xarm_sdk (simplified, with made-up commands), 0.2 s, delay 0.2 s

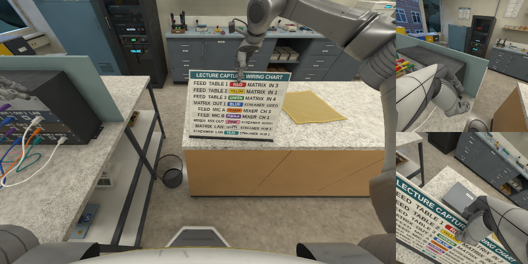R 687 -172 1143, -29 2 -96, 95 -6 -29, 11, tips 16 35 134, 25 64 135, 7 61 135, -11 62 131. L 447 474 1222, 46 -46 -76, -71 -71 0, 16, tips 15 -28 134, 16 -74 135, 7 -46 80, -11 -44 71. Base. Head 0 48. Camera 133 2 1412, 67 0 -74, 0 -100 0
right.set_servo_cartesian([686.7, -172.1, 1142.6, -163.0, 0.0, 86.6])
right.set_gripper_position(91)
right.move_thumb(16.0, 35.1, 134.1)
right.move_index(24.8, 63.6, 135.4)
right.move_middle(6.5, 61.2, 135.4)
right.move_ring(-11.5, 62.0, 131.5)
left.set_servo_cartesian([447.3, 474.0, 1221.5, 179.8, -40.2, -44.9])
left.set_gripper_position(131)
left.move_thumb(14.8, -28.0, 134.3)
left.move_index(16.3, -73.7, 135.4)
left.move_middle(6.8, -46.5, 79.7)
left.move_ring(-10.8, -43.7, 71.0)
base.move(0.0, 0.0, 0.0)
head.move(0.1, 47.9)

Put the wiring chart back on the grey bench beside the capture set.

right.set_servo_cartesian([686.7, -172.0, 1142.6, -163.0, 0.0, 86.6])
right.set_gripper_position(5)
right.move_thumb(17.5, 41.8, 134.0)
right.move_index(24.8, 55.5, 135.5)
right.move_middle(6.5, 60.3, 134.7)
right.move_ring(-11.5, 59.8, 131.7)
left.set_servo_cartesian([447.2, 474.0, 1221.6, 179.9, -40.2, -45.0])
left.set_gripper_position(132)
left.move_thumb(14.5, -28.1, 134.2)
left.move_index(16.1, -73.2, 135.3)
left.move_middle(6.7, -46.7, 79.6)
left.move_ring(-10.8, -43.7, 71.1)
base.move(0.1, -0.1, 0.0)
head.move(0.1, 47.7)
